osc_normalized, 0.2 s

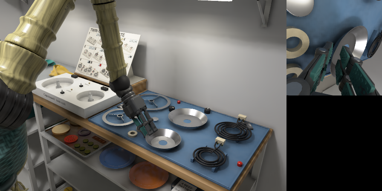R 540 -353 898, 0 -69 -73, 0 -73 69, 18. Base. Camera -146 -884 1444, 71 58 -41, 63 -77 0

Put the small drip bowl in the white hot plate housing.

[0.001, -0.003, 0.000, 0.006, 0.005, -0.001, 0.68, 0.000, 0.000, 0.000]
